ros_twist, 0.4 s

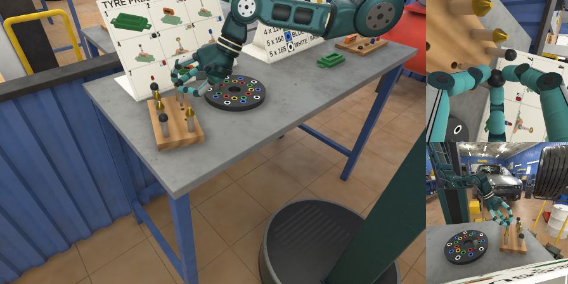R 411 383 114, 66 48 -59, 72 -18 67, 18, tips 0 -17 153, 14 8 152, -16 9 153. Base. Camera -159 685 464, 61 -43 -66, -58 -81 -1

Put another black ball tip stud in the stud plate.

twist: {linear: {x: 0.000, y: -0.002, z: 0.015}, angular: {x: 0.00, y: 0.00, z: 0.00}}
gripper: {position: 0.002}
thumb: {thumb_x: 0.000, thumb_y: 0.003, thumb_z: -0.003}
index: {index_x: -0.003, index_y: -0.001, index_z: -0.002}
middle: {middle_x: 0.003, middle_y: -0.001, middle_z: -0.003}
cmd_vel: {linear: {x: 0.000, y: 0.000}, angular: {z: 0.000}}
